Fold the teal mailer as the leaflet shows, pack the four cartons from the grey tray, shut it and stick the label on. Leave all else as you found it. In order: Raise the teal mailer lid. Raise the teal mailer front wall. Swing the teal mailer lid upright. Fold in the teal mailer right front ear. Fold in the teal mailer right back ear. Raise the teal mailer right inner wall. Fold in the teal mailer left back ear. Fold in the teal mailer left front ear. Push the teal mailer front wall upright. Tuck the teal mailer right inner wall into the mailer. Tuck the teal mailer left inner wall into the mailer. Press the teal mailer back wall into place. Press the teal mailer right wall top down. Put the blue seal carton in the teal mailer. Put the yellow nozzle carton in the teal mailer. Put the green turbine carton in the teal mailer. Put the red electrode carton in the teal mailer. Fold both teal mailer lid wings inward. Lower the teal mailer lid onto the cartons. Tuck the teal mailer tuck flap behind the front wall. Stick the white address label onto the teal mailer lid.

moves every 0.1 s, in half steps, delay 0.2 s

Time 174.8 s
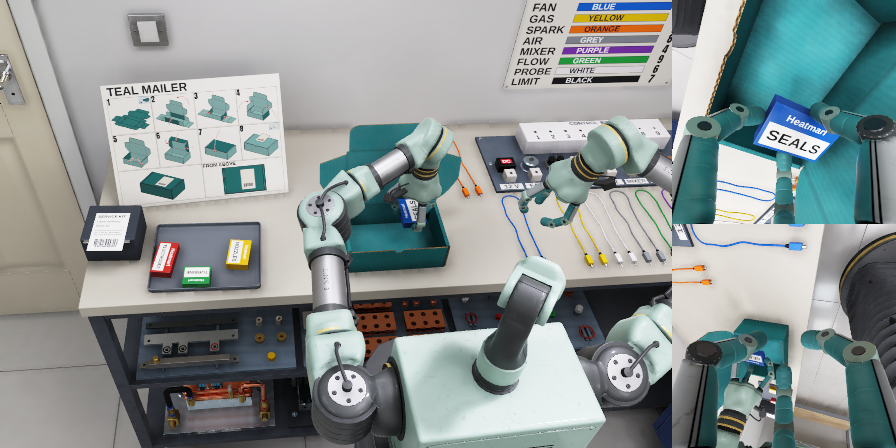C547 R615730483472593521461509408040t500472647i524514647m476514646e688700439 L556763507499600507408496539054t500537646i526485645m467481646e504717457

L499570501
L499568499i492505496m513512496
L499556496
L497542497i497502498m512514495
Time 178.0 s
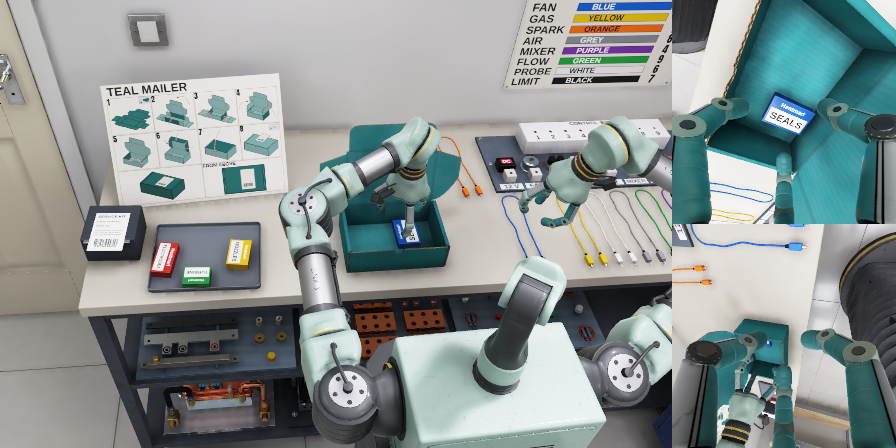C547 R615730483471593521461509408040t500472647i524514647m476514646e688700439 L546758502499600508408496539076t500545646i540477646m461477646e492714455

L321500454499510501500
L319508465499512501500
L316516476499516501500
L316520485500518500500
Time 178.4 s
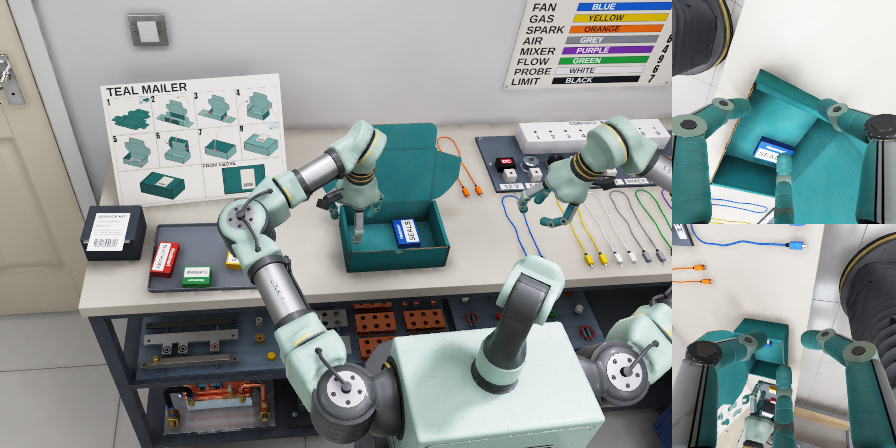C547 R615730483472594521461509408040t500472647i524514647m476514646e688700439 L517756493499600508409496542075t500545646i540477647m461477646e466714444

L315522489500520500500
L315524489500518500500
L315524489499518501500
L326522489499518501500
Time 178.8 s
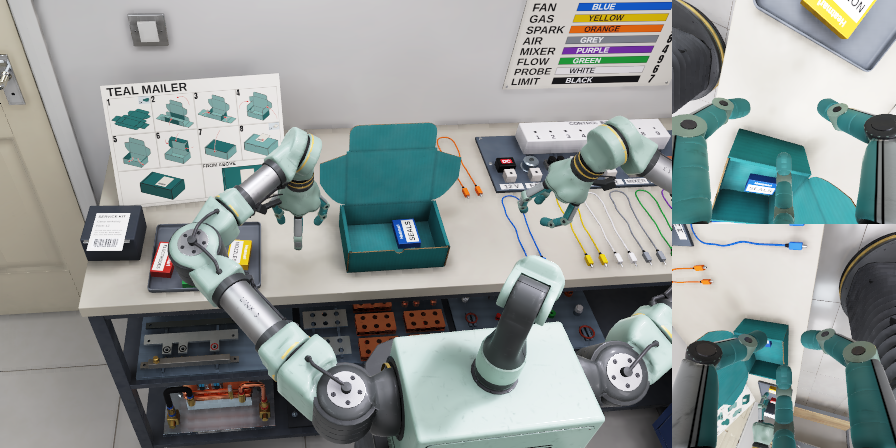C547 R615730483472594521461509408040t500472647i524514647m476514646e688700439 L487759491500600507414496550075t500545646i540477647m461477646e447715429

L377514491
L433506494501508501500
hold
hold
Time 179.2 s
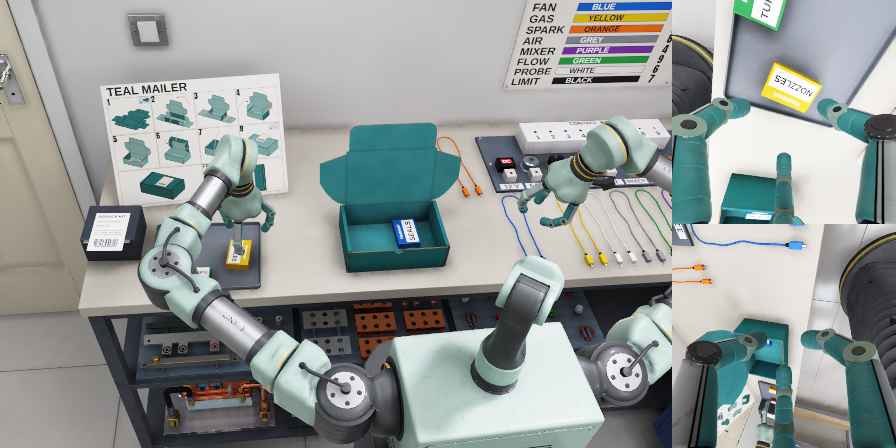C547 R614730483472594521461509408040t500472647i524514647m476514646e688700439 L458763489501600506419497559075t500545646i540477647m461477646e438716418

hold
hold
L501524499500494500500
L504550499500488500500
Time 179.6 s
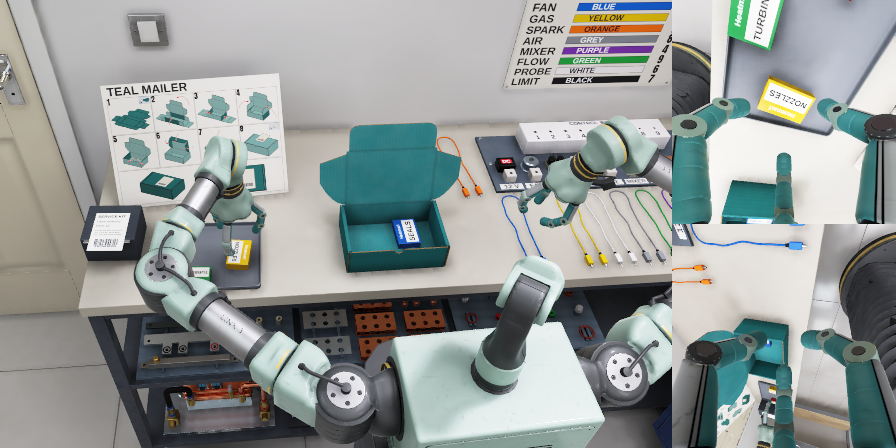C547 R615730483472594521461509408040t500472647i524514647m476514646e688700439 L455763489501600507420496560075t500545646i540477647m461477646e437716417

L504572499500486500500
L504576499500488500500
L501568499500492500500
L500554497
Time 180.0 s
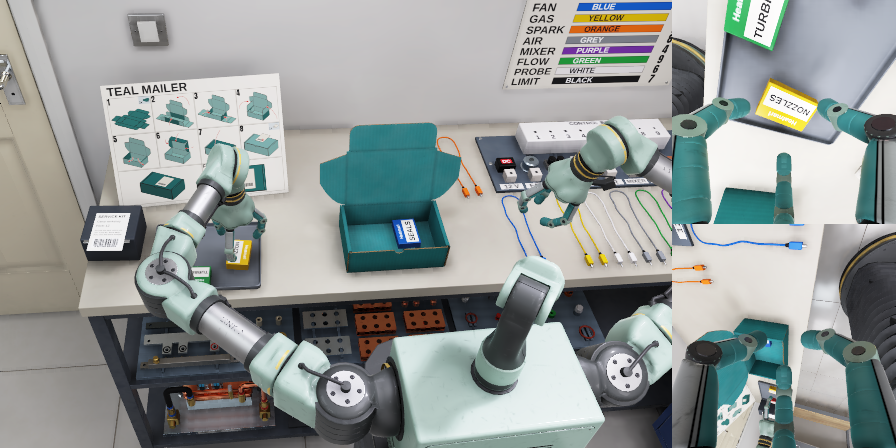C547 R615730483472594521461509408040t500472647i524514647m476514646e688700439 L456770489500600507417496556075t500545646i540477647m461477646e437720417

L500532497
hold
hold
hold
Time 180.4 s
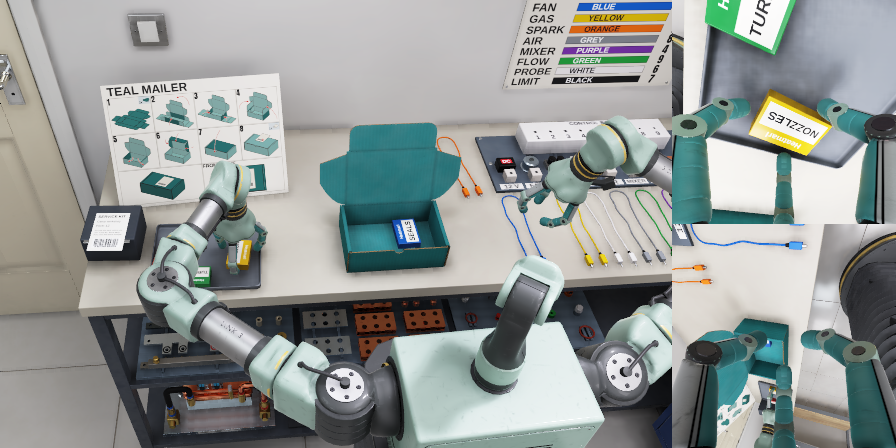C547 R614730483472594521461509408040t500472647i524514647m476514646e688700439 L456780489500600507415496553075t500545646i540477647m461477646e437725417

hold
Lt500492500i493504500m507504500
Lt500488500i490506500m510506500
Lt500488500i490506500m510506500
Lt500489500i490506500m510506500
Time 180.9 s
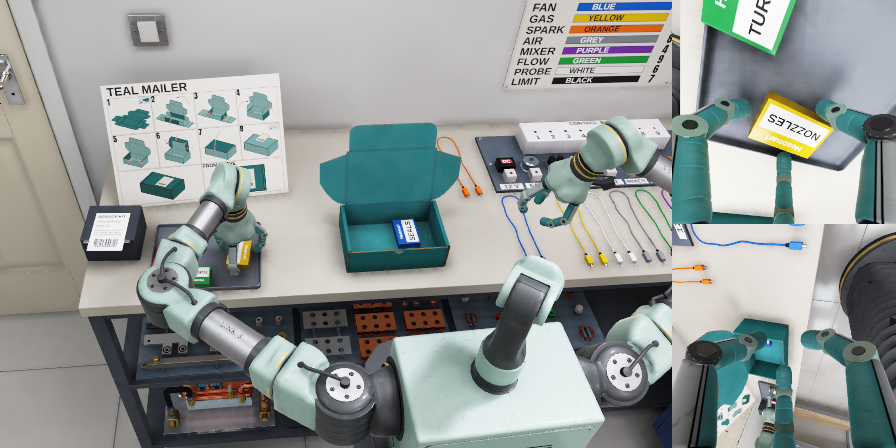C547 R615730483472594521461509408040t500472647i524514647m476514646e688700439 L456781489500600507415496553068t500542647i537479647m463479646e437726417

Lt500499499i498501499m502502499
Lt500495498i493504498m508505498
Lt500491496i488507495m513508495
Lt500489497
hold
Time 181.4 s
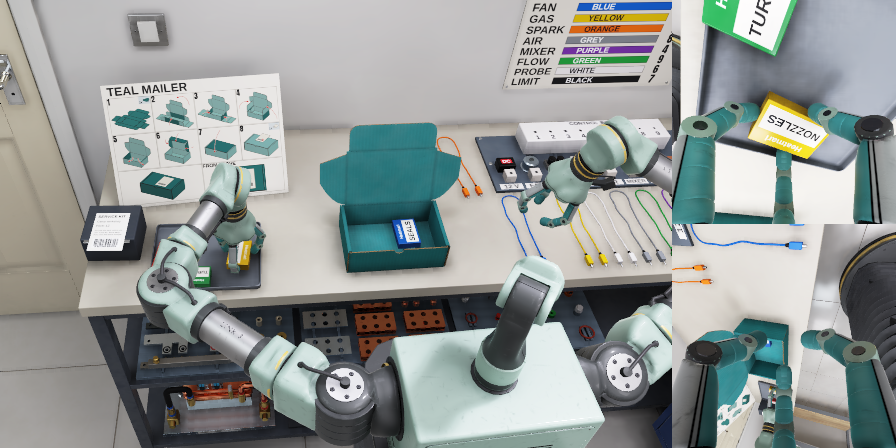C547 R615730483472594521461509408040t500472647i524514647m476514646e688700439 L456781489500600507415496553055t500535646i531482647m469482647e437726417

Li493504498m511510496
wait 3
Lm510511496
L501478499
L501442499
L507408499
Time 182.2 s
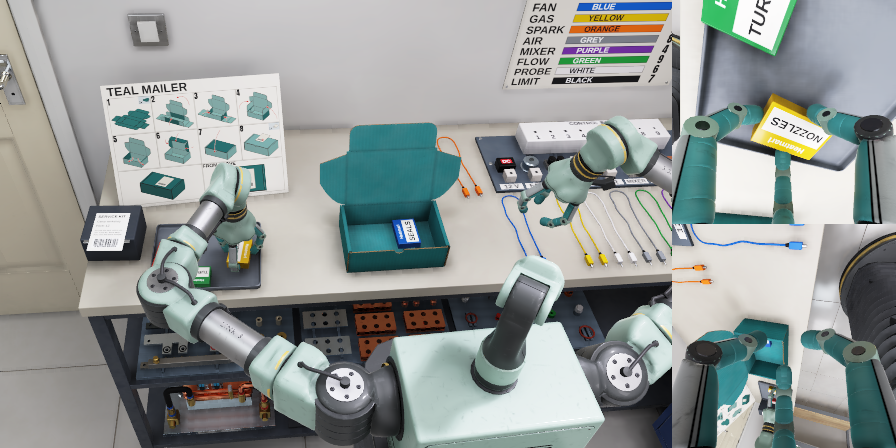C547 R614730483472594521461509408040t500472647i524514647m476514646e688700439 L456781489500600507415496553052t500534646i527484645m470481646e437726417

L518386498500498500500i493503498m510512496
L552394498500496500500
L595418501500494500500
L634446503500492500500
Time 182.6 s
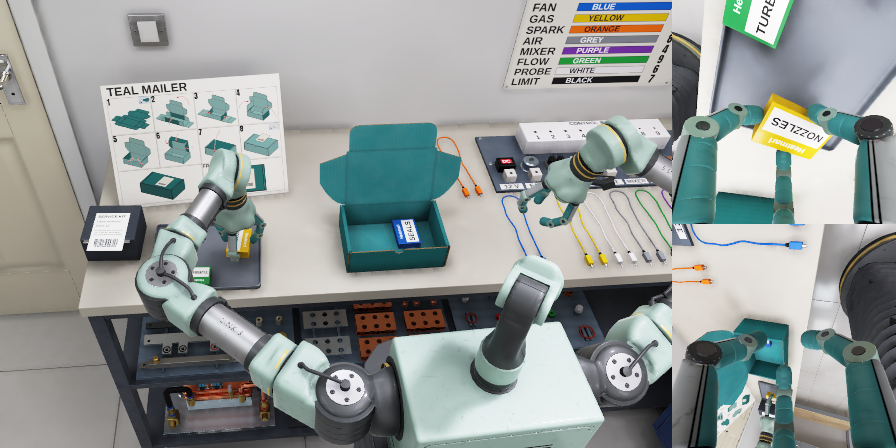C547 R614730483472594521461509408040t500472647i524514647m476514646e688700439 L457769489500600507415496553051t500535646i527485645m470482646e437719418

L657466503500490500500
L667478501500488500500e567504577
L670482501500488500500t500489497i495503499e577506581
L670486501500490500500e586506581
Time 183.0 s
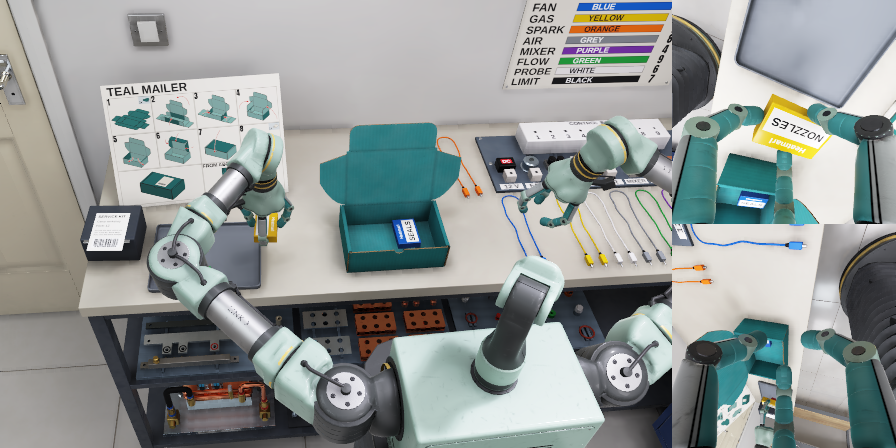C547 R615730483472594521461509408040t500472647i524514647m476514646e688700439 L475758490499600507413496549051t500535646i526484645m469483646e443714425

L670486504501490499500e595500580
L667490513501490499500
L664494527501492499500
L650504550500494500500i496503498m511512495
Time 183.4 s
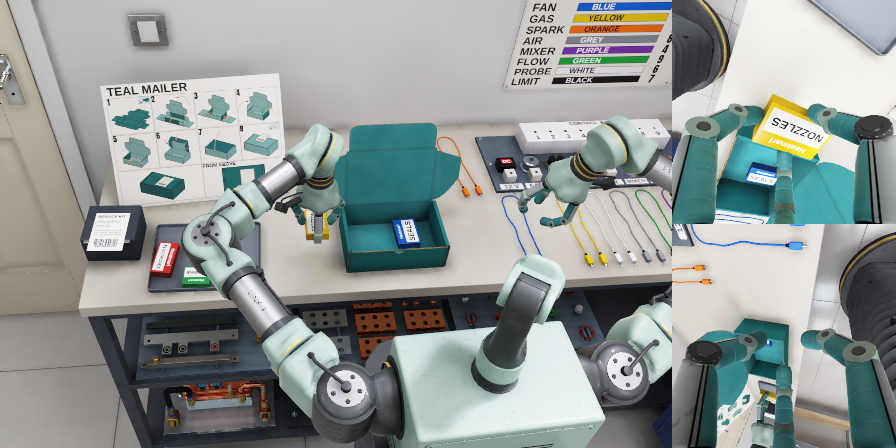C547 R615730483472594521461509408040t500472647i524514647m476514646e688700439 L504756491499600507410496543052t500535646i527484646m469483646e456714438

L631524572
L595530571
L554524548
Li497503500m510512496
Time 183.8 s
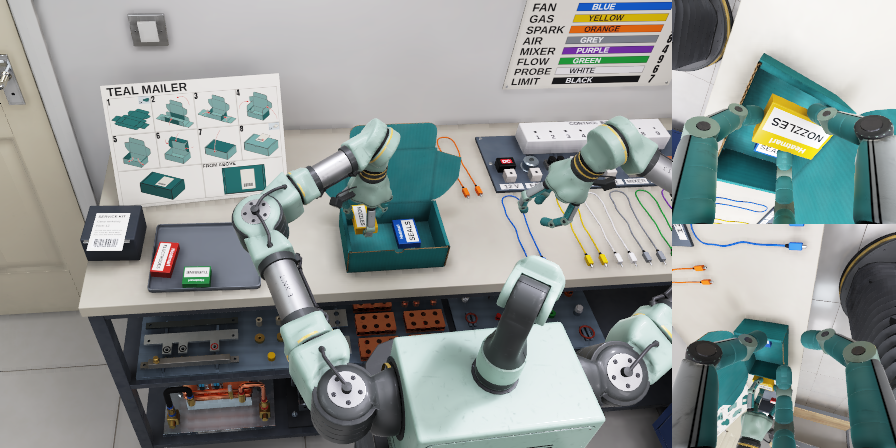C547 R615730483472594521461509408040t500472647i524514647m476514646e688700439 L530757498498600507408496540052t500535646i527484645m469483646e478713450

hold
hold
L497496497501500499500
L499500499
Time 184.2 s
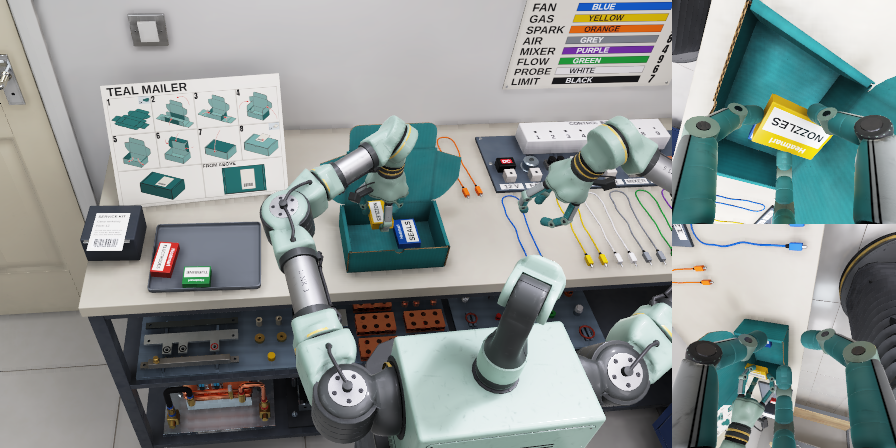C547 R615730483472594521461509408040t500472647i524514647m476514646e688700439 L537760504498600507408496540052t500535646i527484646m469483646e486715454

L497522503
L494544509
L494564509500498500500
L494570506
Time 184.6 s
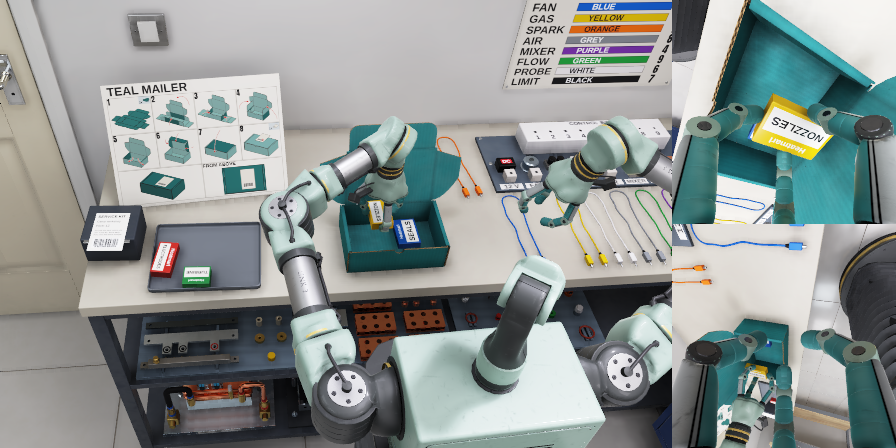C547 R615730483472594521461509408040t500472647i524514647m476514646e688700439 L537761504499600507408496540052t500535646i527485646m469483646e486715454

L497572500
L499566499
L499556499
L499542499
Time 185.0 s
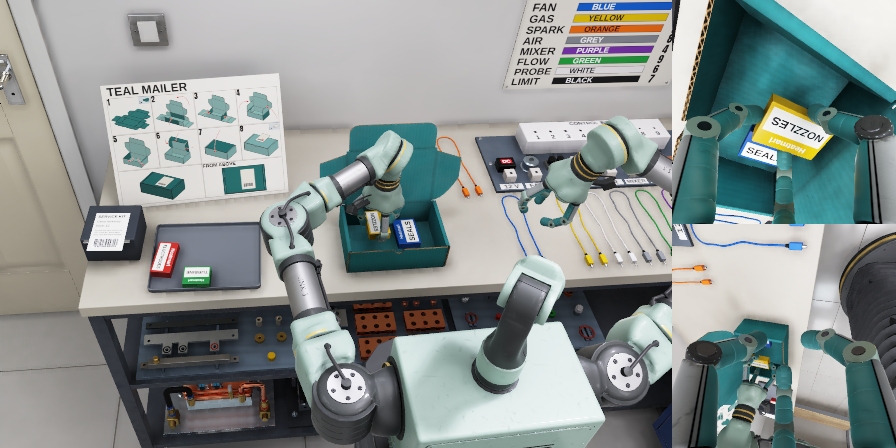C547 R615730483472594521461509408040t500472647i524514647m476514646e688700439 L536772506499600507408496539052t500535646i527485646m469483646e486723454

hold
L497510497
hold
L499498496
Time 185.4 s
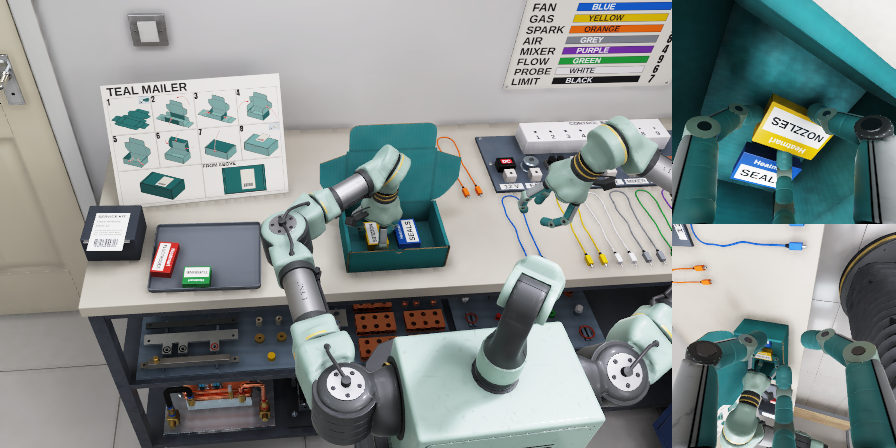C547 R615730483472594521461509408040t500472647i524514647m476514646e688700439 L536781506499600507408496539052t500535646i527485646m469483646e486729454

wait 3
Lt499490497i498503499
L497498497
hold
Lt499489497m511513495
hold
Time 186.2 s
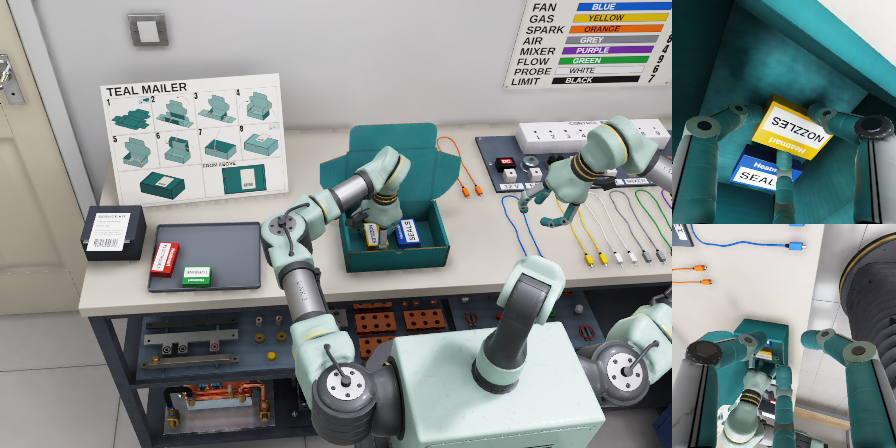C547 R615730483472594521461509408040t500472647i524514647m476514646e688700439 L536781506499600507408496539052t500535646i527485646m469483646e486729454

hold
Lt500494498i499501499m506506498
Lt500500499i499500500m500500501
Lt500502500i501499500m499499500
Lt500503500i503499500m497499500
Lt500503500i504498500m497499499
Lt500506500i508495500m494498500
Lt500504500m496498500
hold
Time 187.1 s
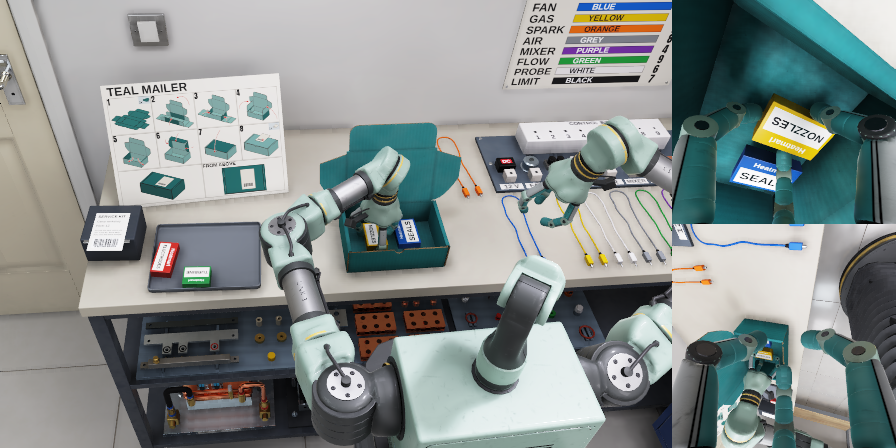C547 R615730483472594521461509408040t500472647i524514647m476514646e688700439 L536781506499600507408496539058t500538646i530484646m467481646e486729454

hold
hold
hold
hold
hold
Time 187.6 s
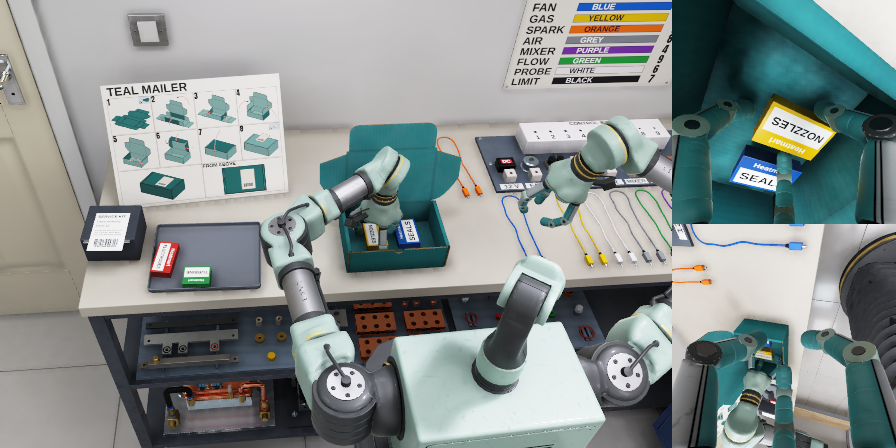C547 R615730483472594521461509408040t500472647i524514647m476514646e688700439 L536781506499600507408496539068t500542646i536479646m463479646e486729454

hold
L497476497
L497440494
L499404493
L498384490e507432501
L480384475e487434493
L447396451499500499500e447442476
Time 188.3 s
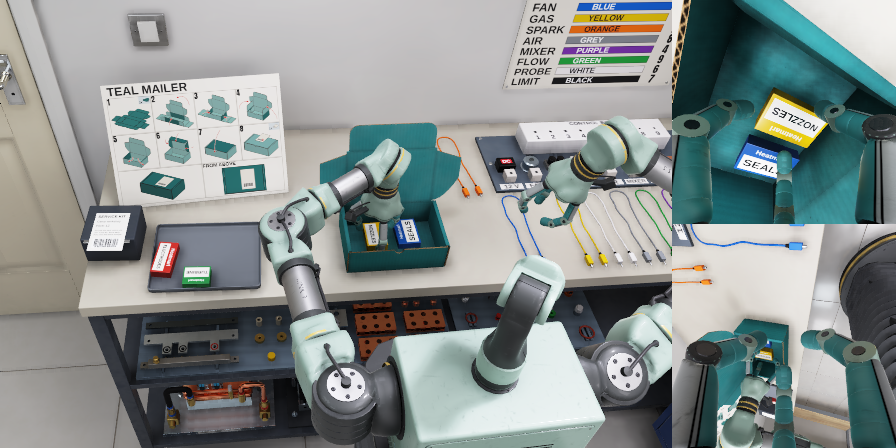C547 R615730483472594521461509408040t500472647i524514647m476514646e688700439 L536774506499600507408496539068t500542646i536479646m463479646e485724454

L403420430499508499500
L363448419499524499500
L337478421497546500500
L320500432497568500500
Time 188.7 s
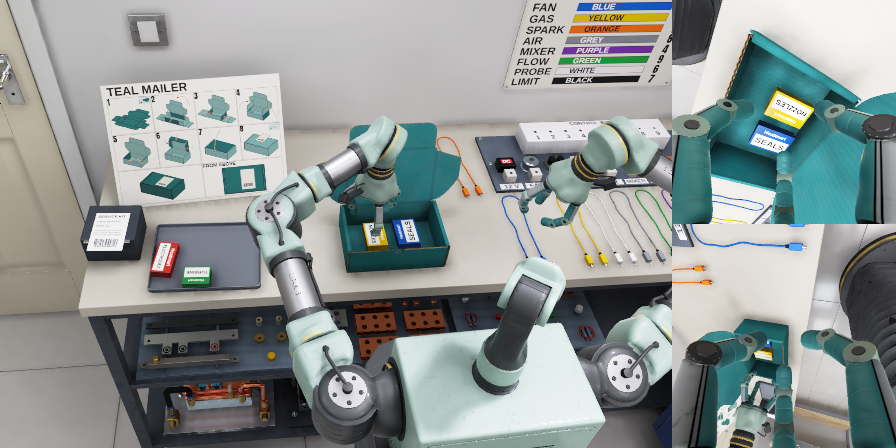C547 R615730483471593521461509408040t500472647i524514647m476514646e688700439 L529757500499600507408496540068t500542646i536479646m463479646e478714450

L314512444496586501500
L313518451496596501500
L311520455497600500500
L313522456499602499500
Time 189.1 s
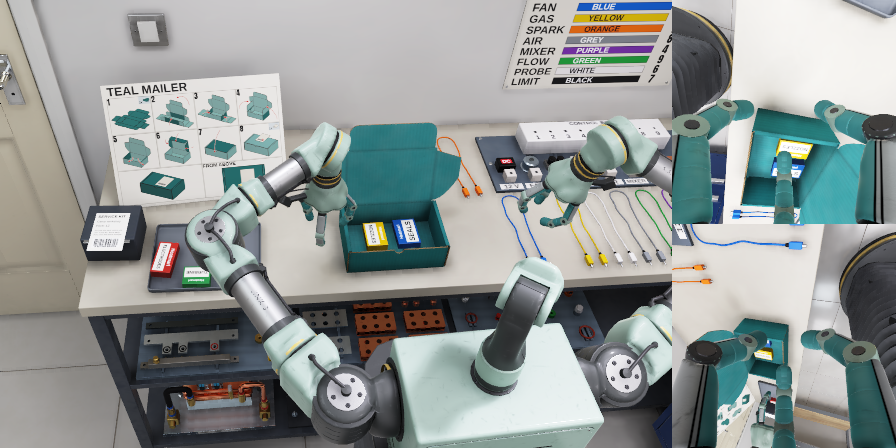C547 R615730483472594521462509408040t500472647i524514647m476514646e688700439 L501755488501600506426497568068t500542646i536479646m463479646e453712435

L312520458499602499500
L312520458501602499500
L313520456501602499500
L317520458503600497500
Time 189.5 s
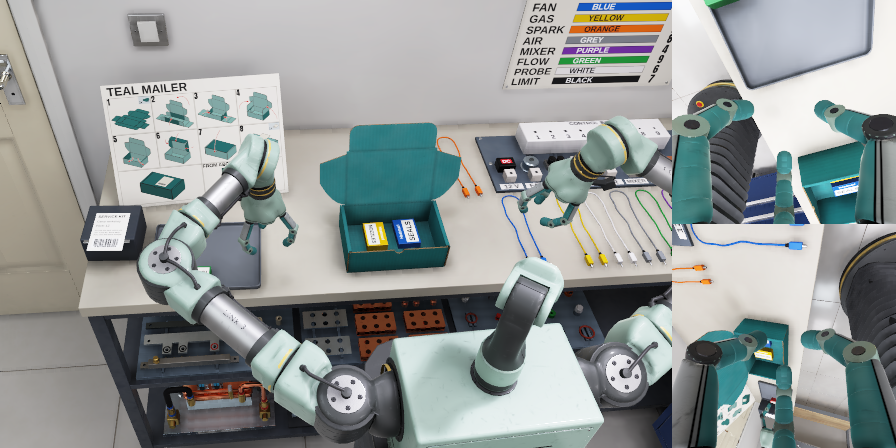C547 R615730483472594521461509408040t500472647i524514647m476514646e688700439 L470759481505600503476498597068t500542646i536479646m463479646e437711416

L346516463503584500500
L404510475503554500500
L456502488
hold
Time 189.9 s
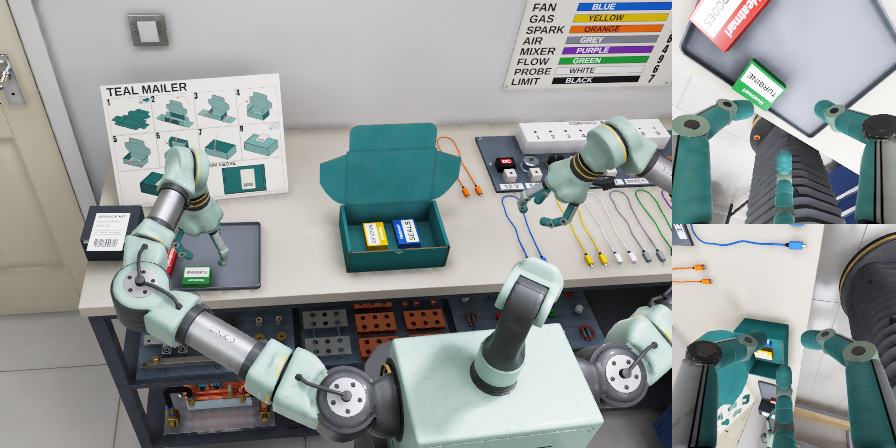C547 R614730483472594521461509408040t500472647i524514647m476514646e688700439 L439762475508600501530497595068t500542646i536479646m463479646e431711404

hold
hold
L500524497500504500500t500503500i503498500m498498500
L499550496500506500500
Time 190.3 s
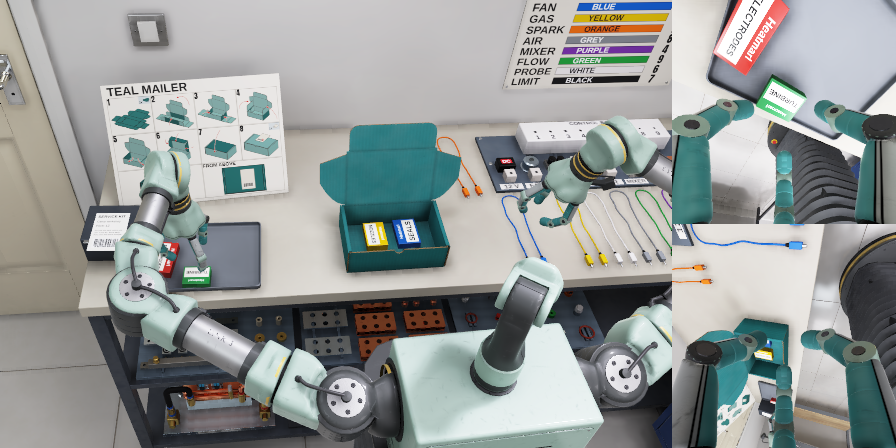C547 R614730483472594521461509408040t500472647i524514647m476514646e688700439 L434763474508600501541496591068t500542646i536479646m463479646e430711403

L497572494500508500500
L499576496
L501568496
L501554496
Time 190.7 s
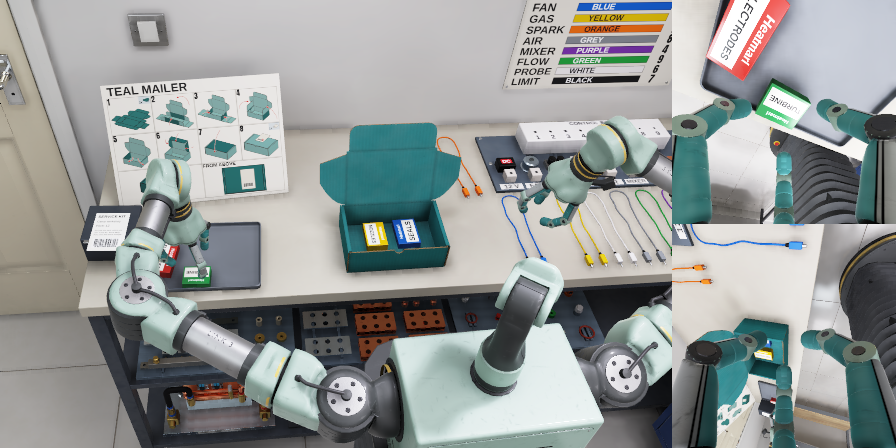C547 R614730483472594521461509408040t500472647i524514647m476514646e688700439 L433770473507600500544497590073t500545646i539478646m462478646e430714402

L501532499
L501514499
hold
hold
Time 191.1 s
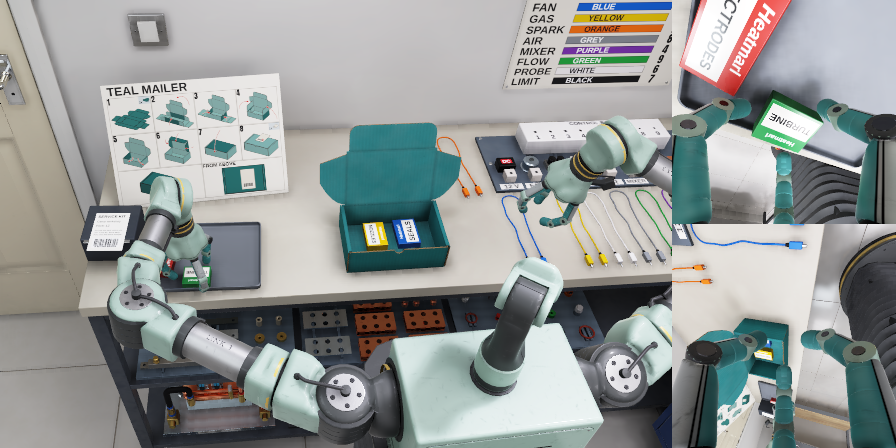C547 R614730483472594521461509408040t500472647i524514647m476514646e688700439 L433780473507600500545496589074t500545646i539478646m461477646e429719402

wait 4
L503496497
hold
hold
hold
Lt500496501i497502501m503502501
Lt500489501i490506501m510506501
Lt500488500i490506500m510506500
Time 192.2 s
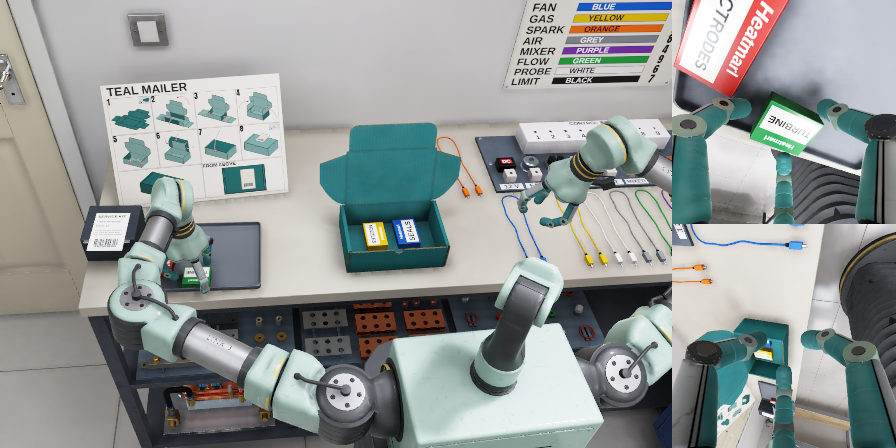C547 R614730483472594521461509408040t500472647i524514647m476514646e688700439 L433780473507600500545496589074t500545646i539478646m461477646e429719402

Lt500488500i489506500m511506500
Lt500498499i498501499m503502499
L501498499t500495498i494503498m507505497
Lt500490496i489506495m513509494
